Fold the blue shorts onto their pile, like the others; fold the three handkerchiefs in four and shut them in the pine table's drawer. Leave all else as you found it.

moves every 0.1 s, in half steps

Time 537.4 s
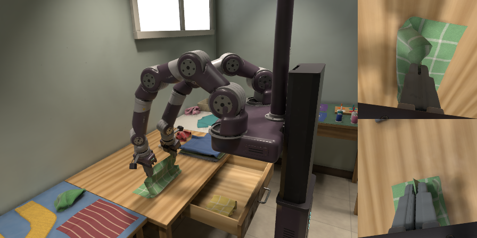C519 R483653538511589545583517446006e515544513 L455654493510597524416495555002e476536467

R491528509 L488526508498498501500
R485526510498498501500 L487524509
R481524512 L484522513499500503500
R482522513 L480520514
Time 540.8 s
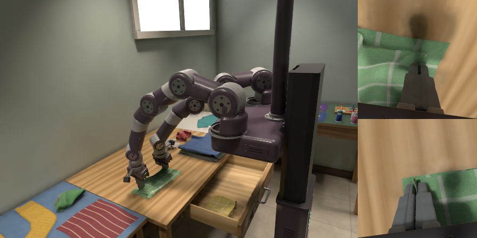C519 R469676547509590543583517447006e514575518 L441676502502597524417488554002e473560471

hold
hold
hold
hold
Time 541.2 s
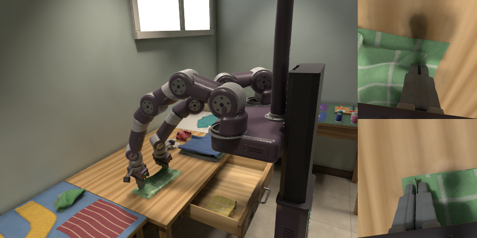C519 R469676547509590543583517447006e514575518 L441676502502597524417488554002e473560471

hold
hold
hold
hold
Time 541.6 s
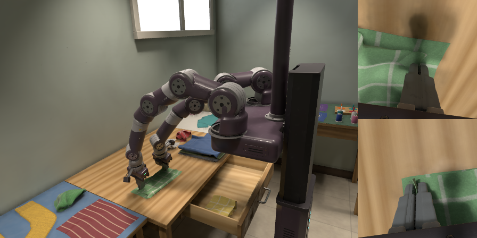C519 R469676547509590543583517447006e514575518 L441676502502597524417488554002e473560471

hold
hold
hold
hold
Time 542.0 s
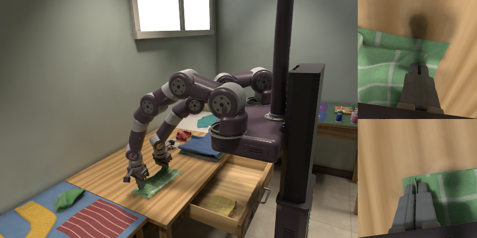C519 R469676547509590543583517447006e514575518 L441676502502597524417488554002e473560471

hold
hold
hold
hold
